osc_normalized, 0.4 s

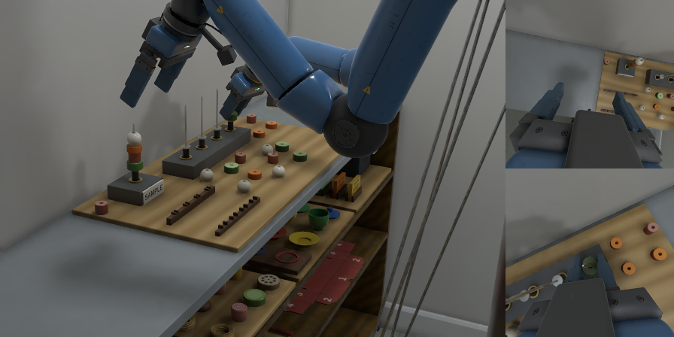R 557 -481 95, 52 -27 -81, -46 -89 0, 30. L 548 118 308, 49 -10 -87, -21 -98 0, 94. Base. Camera 108 1289 651, 20 -91 -36, -97 -22 2

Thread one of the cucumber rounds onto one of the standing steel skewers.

[0.002, -0.003, 0.018, 0.003, -0.005, 0.000, 0.03, 0.000, 0.000, 0.000, 0.000, 0.000, 0.000, -1.00, 0.000, 0.000, 0.000]
